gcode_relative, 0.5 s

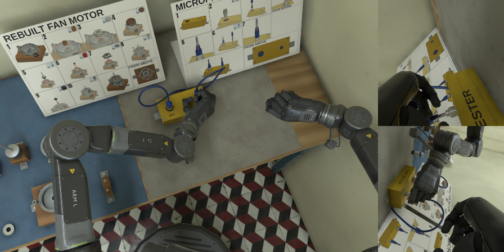R 622 -195 968, 74 54 -40, -51 84 19, 12, tips 17 28 107, 17 66 108, 6 43 74, -10 40 66, -22 39 59. L 637 39 867, 84 39 -37, -45 89 -8, 12, tips 17 -28 107, 17 -67 108, 7 -43 74, -10 -40 66, -22 -39 60. Base. Camera 200 4 1876, 31 4 -95, 14 -99 0

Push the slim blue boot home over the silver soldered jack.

T1 G91 G1 X0.0 Y0.0 Z0.0 A0.0 B0.0 C0.0 S12.7
T2 G91 G1 X1.4 Y0.0 Z29.5 A3.6 B2.0 C0.1 S12.1
